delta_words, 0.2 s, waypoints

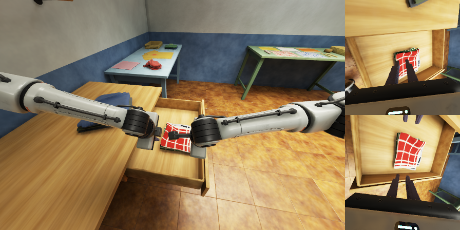R 102 441 308, 9 86 50, 15 -50 85, 22. L -73 440 339, 9 86 50, 15 -50 85, 22. Base. Head 0 42. Camera 1286, 0 67 74, 100 0 0

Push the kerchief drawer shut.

R right 11 near 3 tipaway 1 ccw 1 tipleft 2 close 5 L left 4 up 6 near 1 tipnear 1 ccw 1 open 12 B500500500
